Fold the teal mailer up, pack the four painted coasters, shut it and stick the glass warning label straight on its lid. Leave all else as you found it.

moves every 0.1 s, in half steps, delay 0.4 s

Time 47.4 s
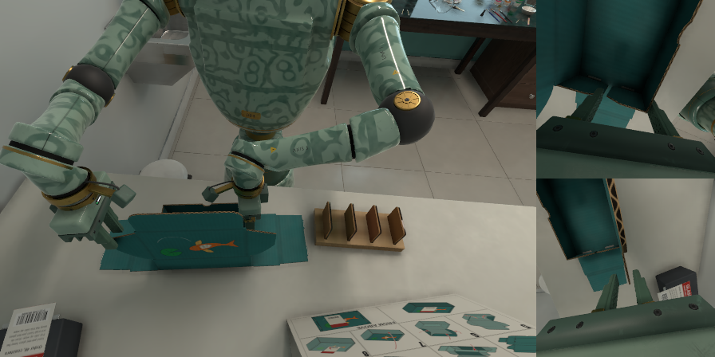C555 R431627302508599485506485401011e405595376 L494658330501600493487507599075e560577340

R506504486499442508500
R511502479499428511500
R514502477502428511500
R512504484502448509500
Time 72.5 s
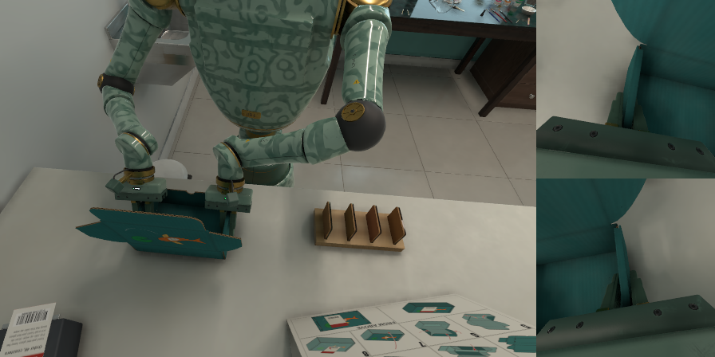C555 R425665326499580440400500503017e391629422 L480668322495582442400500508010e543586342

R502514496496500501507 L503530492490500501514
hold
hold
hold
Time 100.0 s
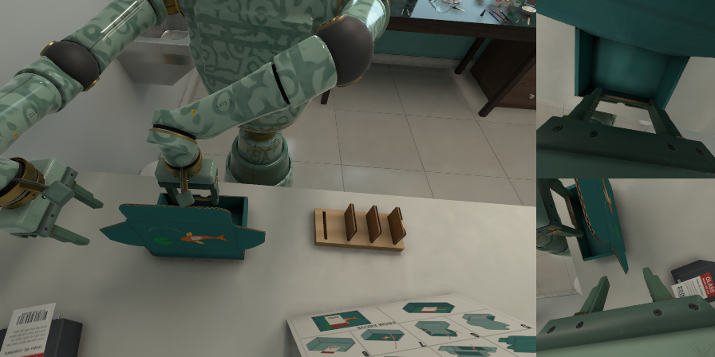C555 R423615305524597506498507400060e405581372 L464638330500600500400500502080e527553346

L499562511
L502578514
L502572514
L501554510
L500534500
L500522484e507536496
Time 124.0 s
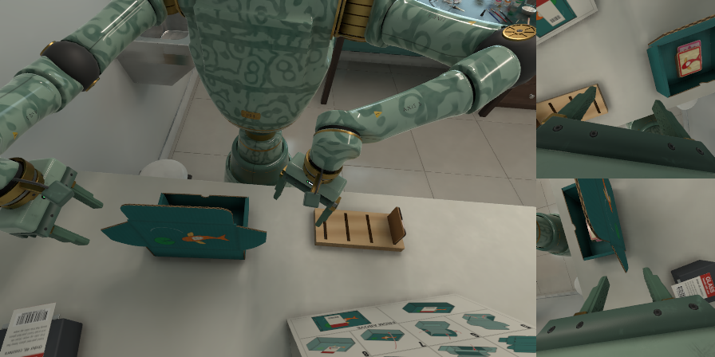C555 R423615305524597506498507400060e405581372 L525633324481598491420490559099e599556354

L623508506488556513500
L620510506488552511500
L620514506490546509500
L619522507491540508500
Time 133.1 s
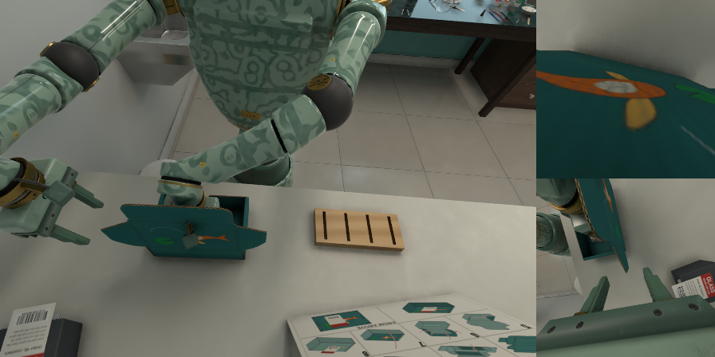C555 R424615305524597506498507400060e405581372 L464655320500600499400500502096e526575345

L554434513493562507487
R503498503497500500500 L555448508494566508500
R504498504 L554458500494568508493
R502500506497500500500 L553466496493568507500
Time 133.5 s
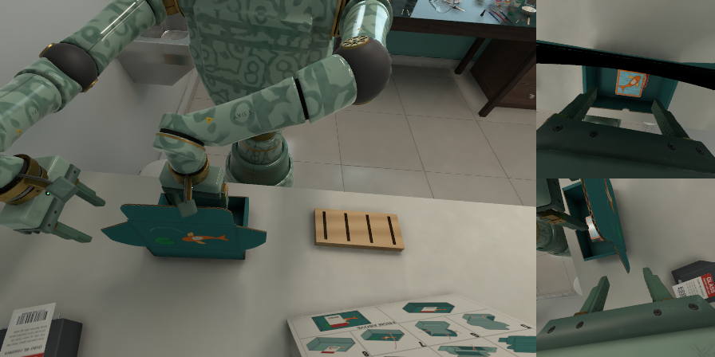C555 R424616307524597505498505400060e403582373 L469633325498600498401498515090e535558343

L553470493491568508493
R501500504 L554472489491568508500
R504500504499500501500 L556478482493566507494
R502500506497500500500 L555482475493566507500
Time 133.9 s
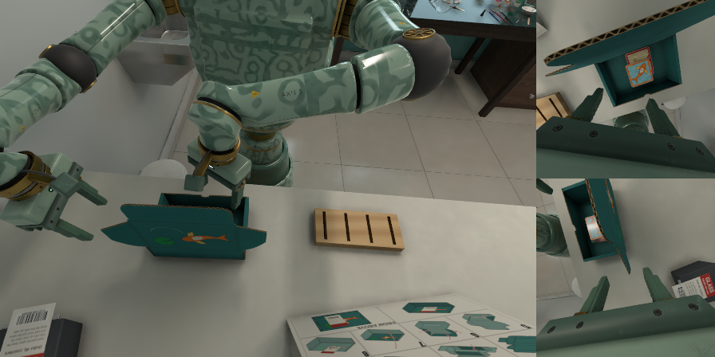C555 R425615307524597503498503400060e401584374 L480622326490599495420495560076e553554341

L553486461494566508497
R501498504 L553492442493568507500
R501498504499500501500 L544502432493554507500
R501500504 L524508431496528504500
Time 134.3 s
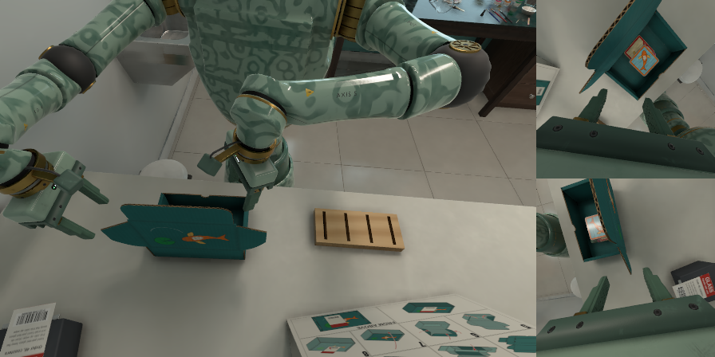C555 R425616308524597501498502400060e400585375 L492617323482598496459496591063e569557342

L509508450
L500504476
hold
hold
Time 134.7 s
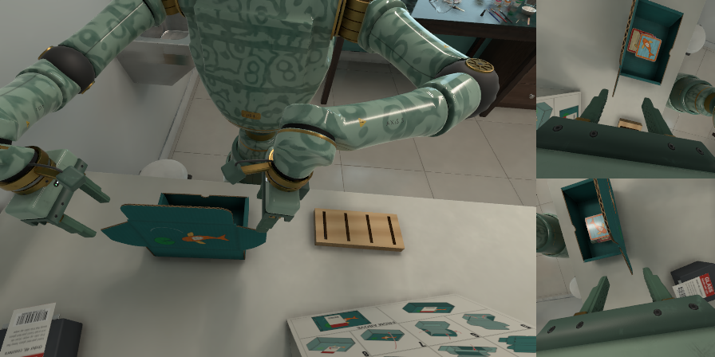C555 R425616309524597500498500400060e399586376 L502616311476597501501499600060e579565343

hold
L501500501500500500500
hold
hold
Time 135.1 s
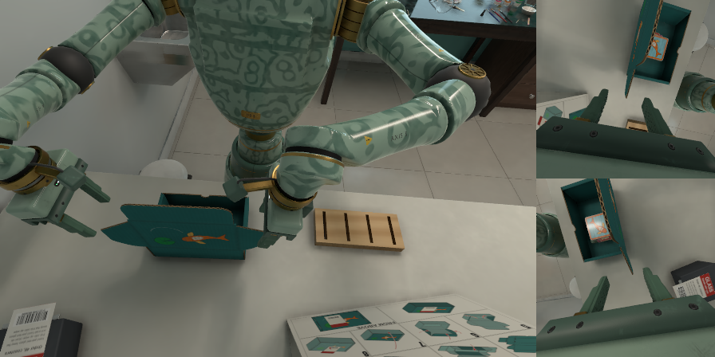C555 R425616309524597500498501400060e399586377 L502617306476597501502499600060e577567343

L499498501
hold
hold
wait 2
R494498505500502500500 L494498500500502500500 B500500503
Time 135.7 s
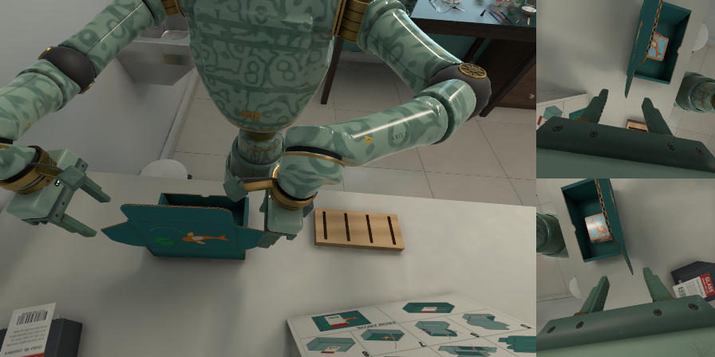C555 R425616309524597500498501400060e399586377 L502617306476597501502499600060e577567343

R487498509500504500500 L486498499500504500500 B500499507
R478500511500504500500 L477500499500506500500 B499499512
R471500515500506500500 L470500500500506500500 B499498515
R469498519500508500500 L467498499500506500500 B499498518
R466498519500508500500 L465498499500508500500 B499498519
R469500517500506500500 L466500498499508501500 B498499518
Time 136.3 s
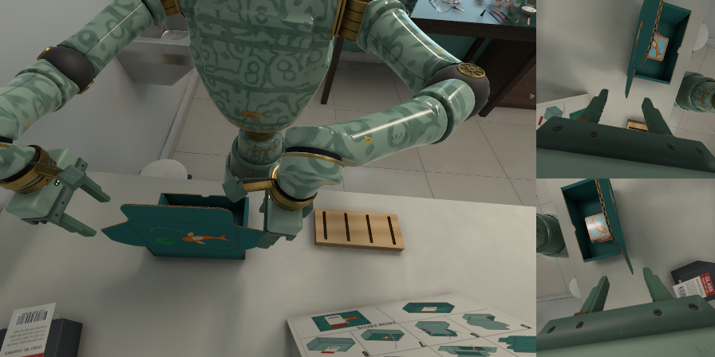C555 R425615309524597500497500400060e398586376 L502617305476597501503499600060e576567343

R474498515500506500500 L472500498499506501500 B499499516
R482498513 L482498500500504500500 B499499512
R487500506501502499500 L489500499 B499499508
hold
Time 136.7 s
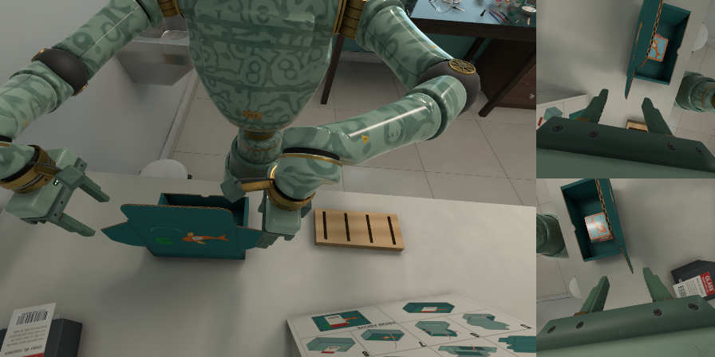C555 R424616309524597500497500400060e395587376 L502617305476597502503499600060e574567346

L499498501
hold
hold
R507528499 L494528508500498500500
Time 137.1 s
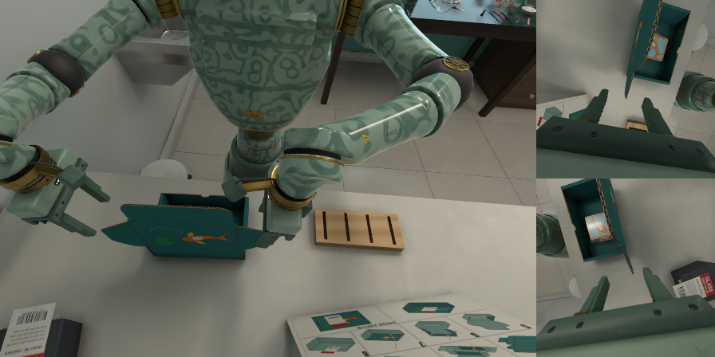C555 R425616309524597500498501400060e393587375 L502617305476597501503499600060e573567348

R514556498500498500486 L486556515500498500486
R516564500 L487564512500498500500
R511552501500500500477 L490550504500498500468
R505530503 L494530502
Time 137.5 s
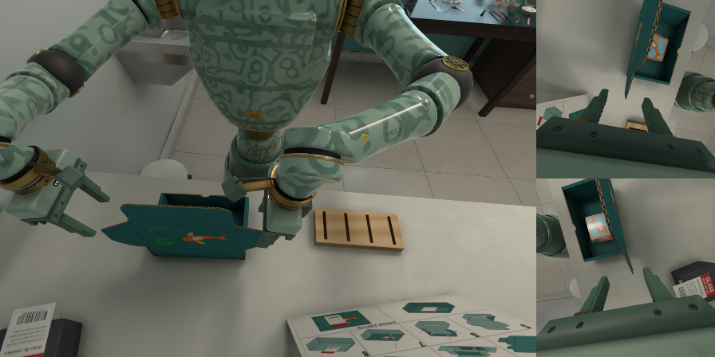C555 R425616309524597500498501400060e393587375 L502618306476597501502499600060e573567348

R503512503499500501490 L499512501499500501490
hold
R501500501500500500484 L501500501500500500484
hold
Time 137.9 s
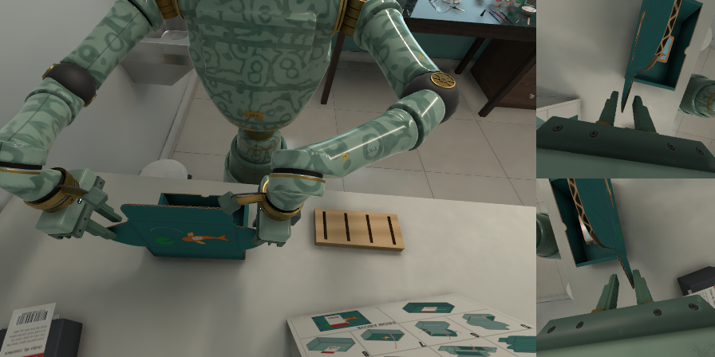C555 R428629309524597501499501400026e396594376 L499630307476597501501499600026e571574348

R500498503500504500500 L500498503500496500500
R501498510500524500500 L498498510500476500500
R503498519500548500500 L497498518500452500500
R507498526500566500500 L494498527500434500500
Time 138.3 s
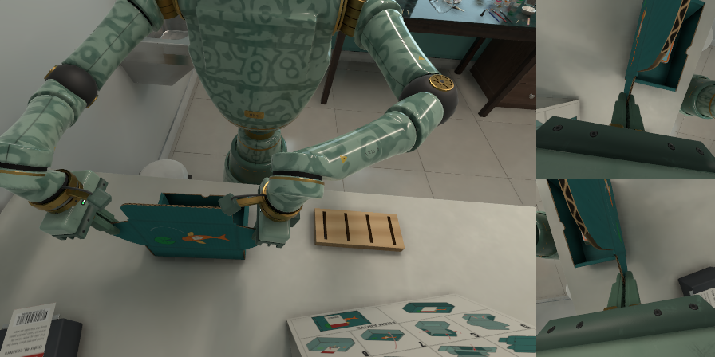C555 R428629309524597500499501400003e396596376 L499631307476597501501499600002e571575348

R511498528500576500500e467510532 L490498528501424499500
R515498526501578501500e474506525 L484498527501422499500
R518498524501580501500e481500517 L481498527503422497500
R523500520501580501500 L479498524503420500500
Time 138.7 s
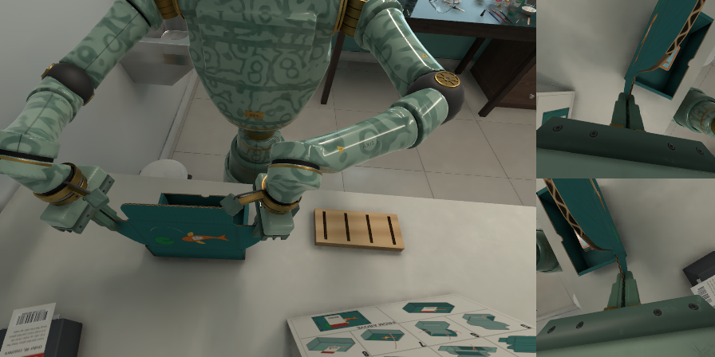C555 R428629311523597494474500403002e392597379 L499631310476597495476500597002e573573348

R526498517500578500500 L475498520503422500500
R528498513499578501500 L471498515503422500500
R528498510499576501500 L471500512503422500500
R531498505499576501500 L470500508503424500500
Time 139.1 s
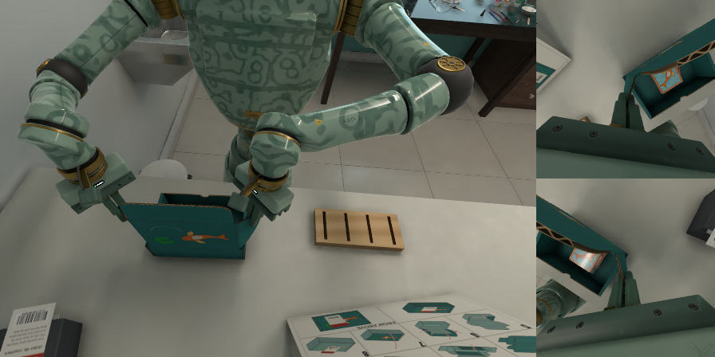C555 R431629316516597482425500434002e386598385 L496631315484597482426500568002e573567348

R528500502499570501500 L471500507500432500500
R519504510487542501500 L479504513489456502500
R510512520472516501500e483530529 L489512523473482503500
R505524536455502500500 L493524538456498502500
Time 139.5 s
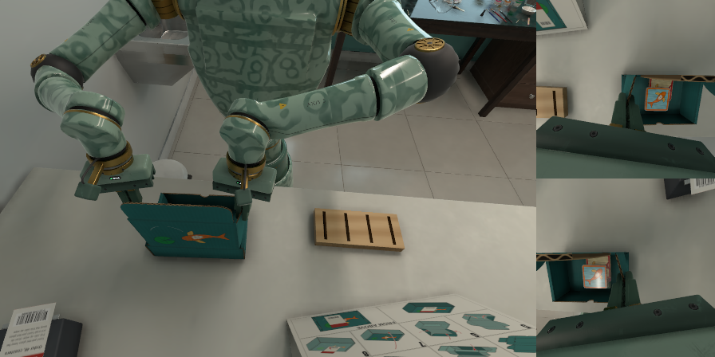C555 R436629319503597477401500488002e386595384 L491631318497597476401500514002e562560347

R503530543446498502500 L497532545445502501500
R504526534456496502500 L498528537456502502500
R504518520473496503500 L496520522473502500500
R505514509480498502500 L497518511482502500500
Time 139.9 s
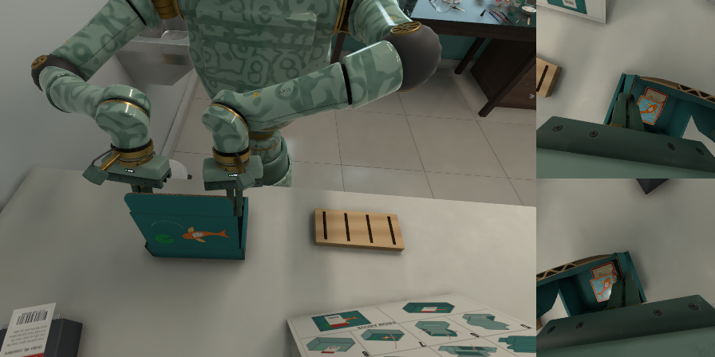C555 R439631322496593462401502516002e386595384 L488632321504592462401498486002e552555348

R505514509483498502500 L497516511482502500500e476522500
R504514510483496502500 L497516511483502499500e480530499
R504514510484496503500 L489518518484504500500e498564491
R505514512484498503500 L485516519484506503500e548652484
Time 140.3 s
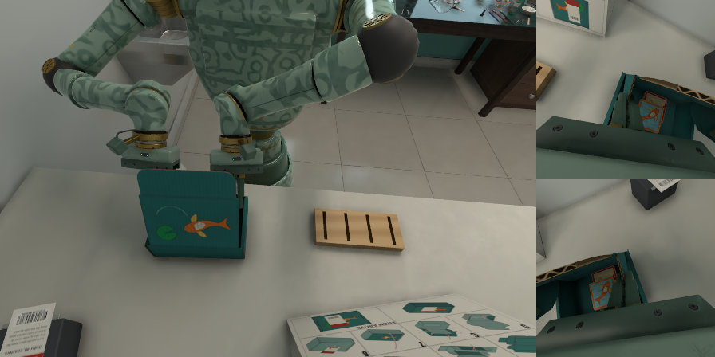C555 R439636328496577437401507515002e379605397 L488637327504577436401494487002e544553349

R506520513476498503500 L495520510477504501500e575724503
R508530515463496503500 L504530504463502501500e566740541
R507532517461496505500 L506532510460500500500e533680559
R506518513477496504500 L501520513475500498500e510590539
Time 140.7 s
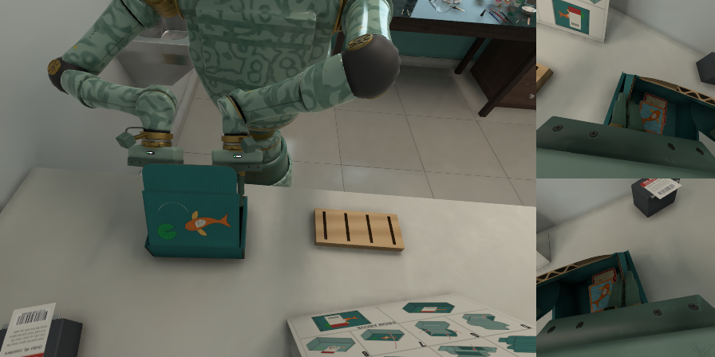C555 R439639330496568426401509514003e378608403 L487640330503567426401492488003e540560348

hold
hold
R504500499
L499500501
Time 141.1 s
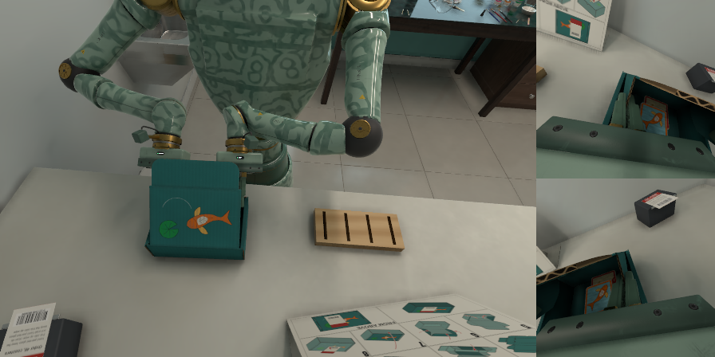C555 R439644333495548412401511512003e377614412 L488646332503549413401489491002e552603354

L499500501499502499514
hold
hold
hold
L503498503502506493513e506502500
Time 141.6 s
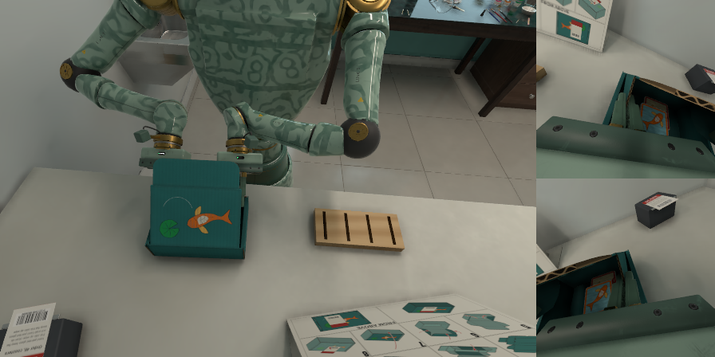C555 R439645333495547412401511512002e377614413 L488646332503548412401489491002e552606356

L506492513510520478500e521504500
L508484527519536464504e533496498
L507476542524546458500e528472486
L512476543518550460504e528452478
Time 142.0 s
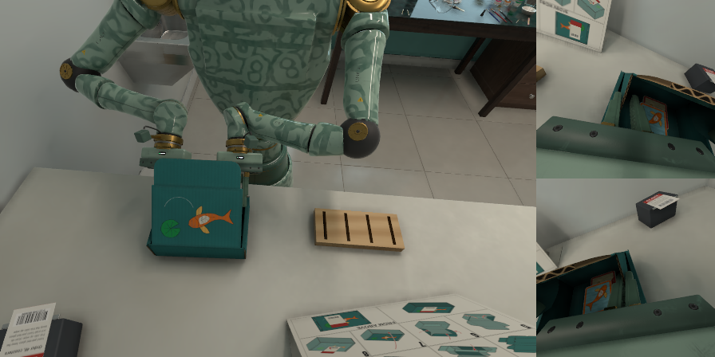C555 R440645333496548412401511511002e377614413 L487646332502547412401489492017e552606356

L525486526501552467500e545444479
L534494505483554475508e561436481
L537496494474556477500e563424484
L533496489474560477509e559412488
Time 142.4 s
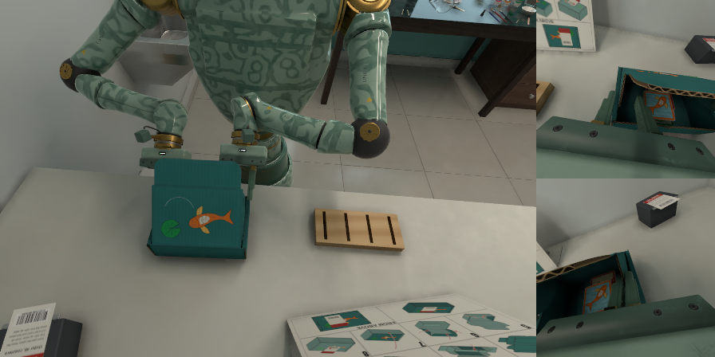C555 R440645333496548412401510510002e377614413 L489643337494558419402511515034e557604354

L528498486476560476500e561414494
L524496482476560476505e570432507
L518494476474560477500e578448519
L512496471474560477500e575456524
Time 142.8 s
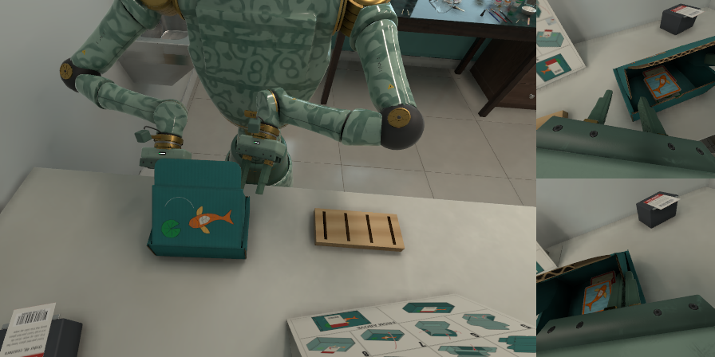C555 R440645333496548412401510510002e377614413 L495641340475555420420534549046e569590350

L502496469474560477500e562464525
L489496467476558479500e544474520
L475498469480548483500e518486508
L463498474485536489500e501506501
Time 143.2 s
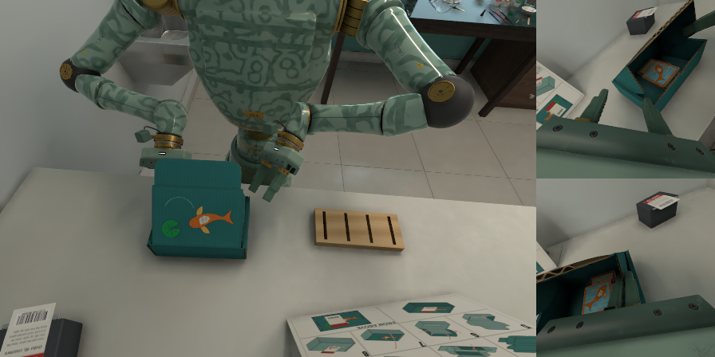C555 R440645333496547412401510510002e377614413 L500640336449548428455556569060e583575351

L456500486494524500500e493524498
L456502496499514508494e493538498
L460502500501512513500
L466502501501512513493
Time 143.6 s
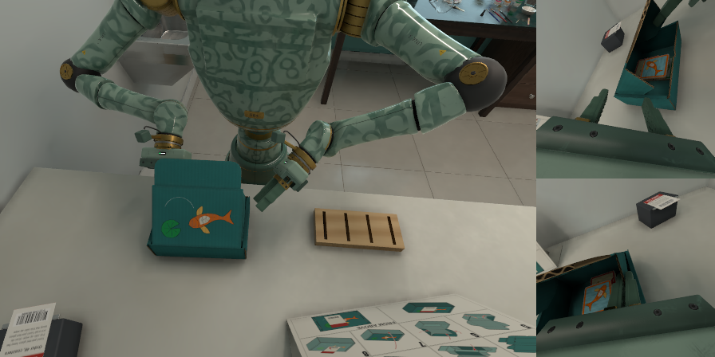C555 R440645333496548412401510510002e377614413 L498640330430546445494572569060e592570355

L469500501501510513500
L470500500501508510492
L476496497501506507500
L480492496498504504460
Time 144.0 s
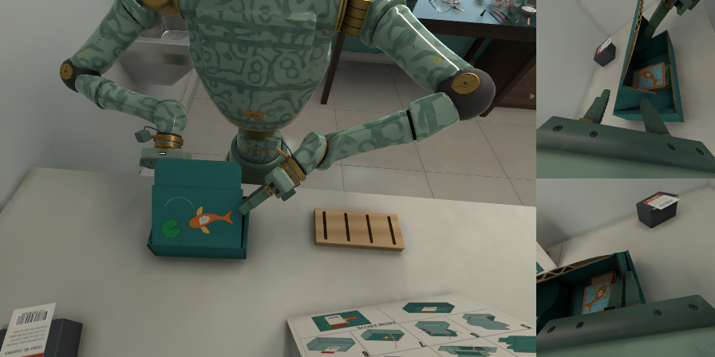C555 R440645333495547412401510510002e377614413 L489641328422543454501574567054e591576355

L486490494
L490496495
L493498495
R503498500499498501514 L493496495
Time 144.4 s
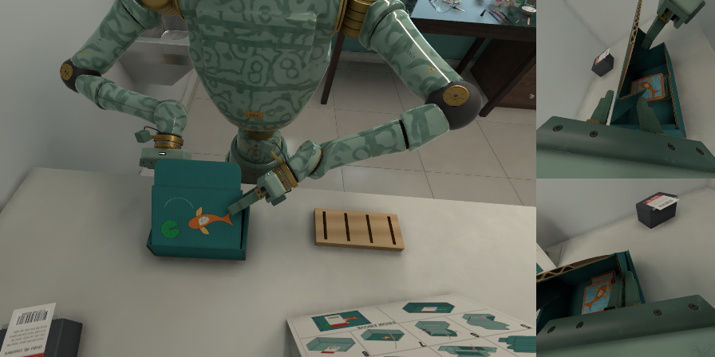C555 R440645333495547412401510511002e377614413 L483641328416537460501574567041e590582355

hold
L496496498
hold
R498496504500500500513
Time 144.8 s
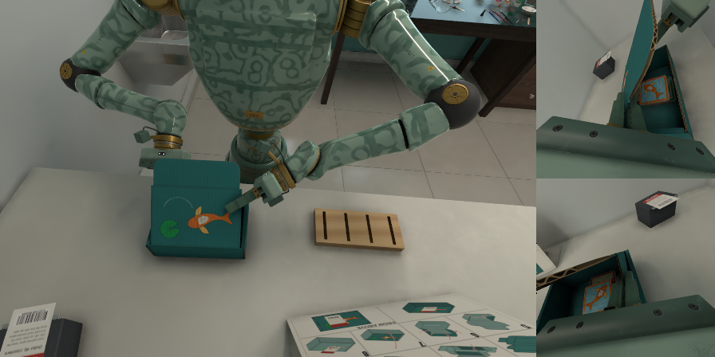C555 R439645333495548412401511511002e377614413 L482639326416537460502575566007e589581354

R495492515
R494484529501496504504
R493474546505486514500
R482464548509482516496
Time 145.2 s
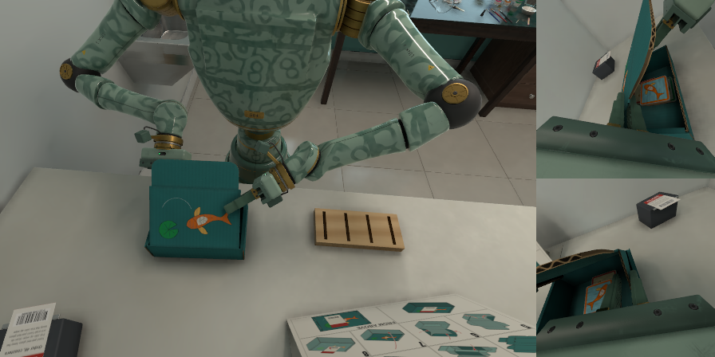C555 R440645333496547412401510510017e377614413 L481639326416537461502575567007e588580354

R446454529514484506500
R429440501519486494481
R453416477525488486500
R502402463528486480490e484426476
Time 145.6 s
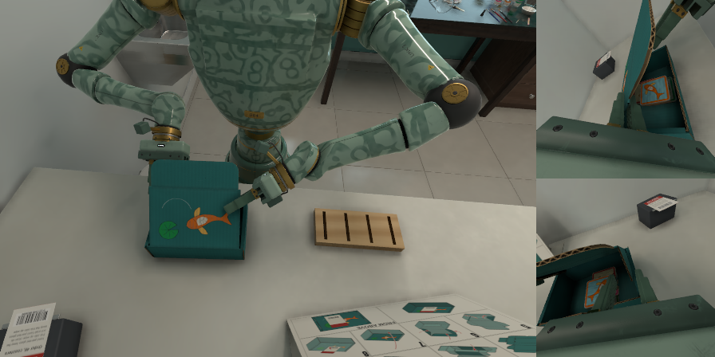C555 R439642339498548413400506506034e374611416 L481639326416537460502575567007e588580354

R558408462531482478500e511462428
R598428469534480478500e533488393
R624454481537478478500e551500377
R635476493535480477500
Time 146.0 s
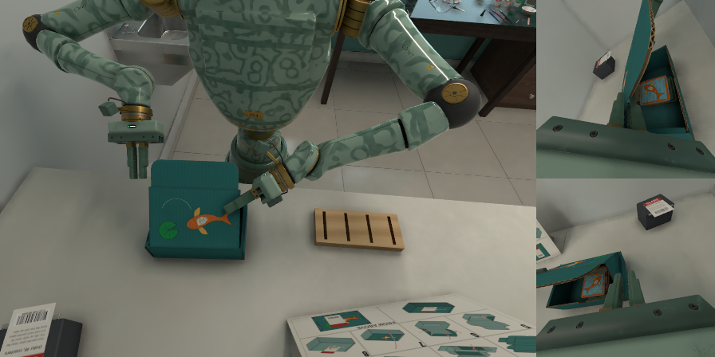C555 R428629341508559420400507496011e362591423 L481639326416537460502575567007e588580354

R639498505534482478500
R628514515529484482500
R601524520521488487500
R568526520510494491500
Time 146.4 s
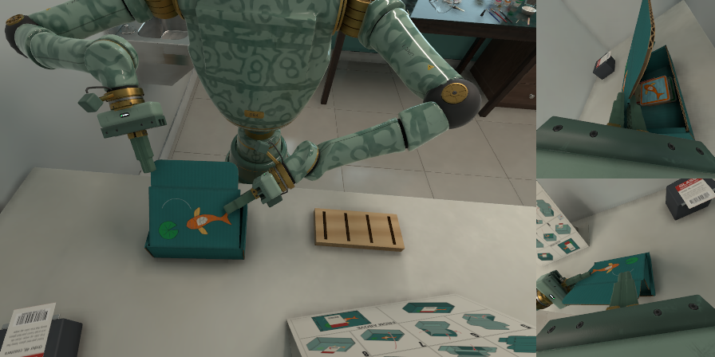C555 R446613334529574439404525485000e368586403 L481639326416537460502575567007e588580354

R532516512504498496500
hold
hold
hold
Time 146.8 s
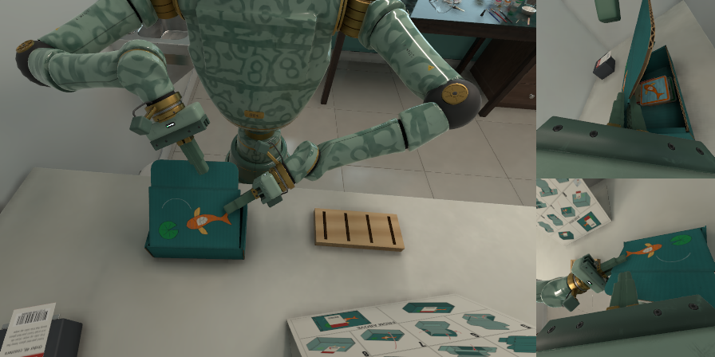C555 R472615337544580460410540481000e382589385 L481639326416537460502575567007e588580354

hold
hold
hold
R497512511500496500500
R494526521500494500500
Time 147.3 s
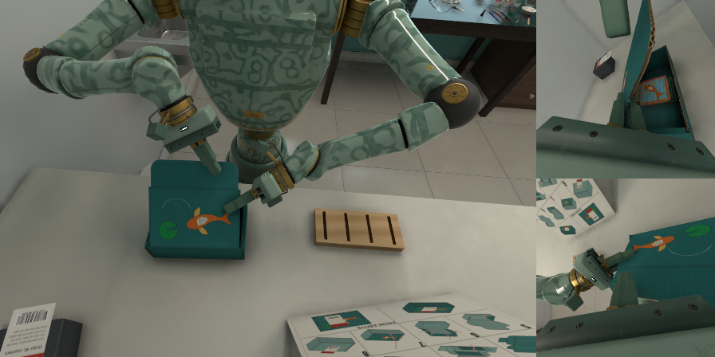C555 R476617338546580462411542481000e385591383 L481639326416537460502575567007e588580354

R495534528
R498540528500498500500
R500550521
R501556513
R501554499
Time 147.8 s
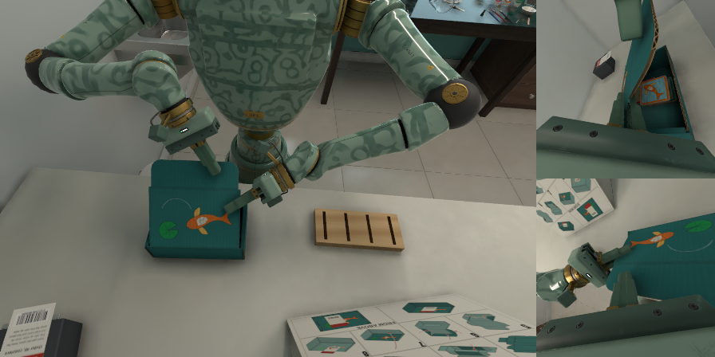C555 R476621341547580463412542479000e384593385 L481639326416537460502575566007e588580354

R501546489
R501536483
R500532479
R500528476
